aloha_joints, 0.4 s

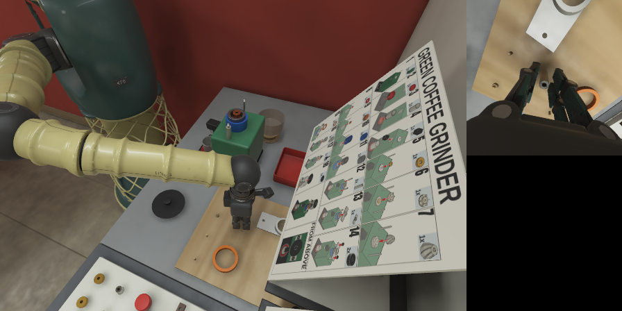R joints 98 9 68 73 -75 -73 9, 847 115 808, 0 0 -100, 78 -63 0, 27. Torso joints 561. Camera 1130 -86 1491, -56 35 -75, 55 84 -2
[1.718, 0.155, 1.185, 1.271, -1.313, -1.270, 0.160, 0.24, 0.561]

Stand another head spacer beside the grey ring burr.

[1.719, 0.155, 1.185, 1.270, -1.313, -1.270, 0.159, 0.00, 0.561]
